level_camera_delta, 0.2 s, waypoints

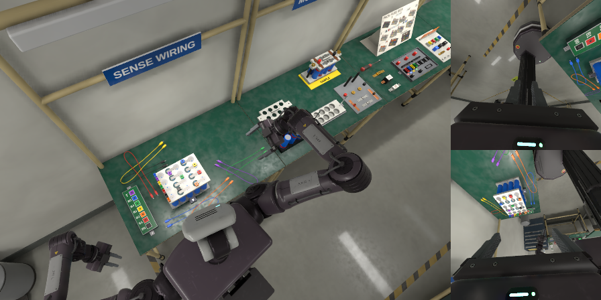R 195 1028 504, -62 74 -25, 37 0 -93, 110. L -397 1329 56, 54 83 -15, 27 0 96, 24. Base. Camera 1560, 6 91 42, 100 -7 0

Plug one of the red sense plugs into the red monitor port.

R499499497500500500500 L499500498 B519490455
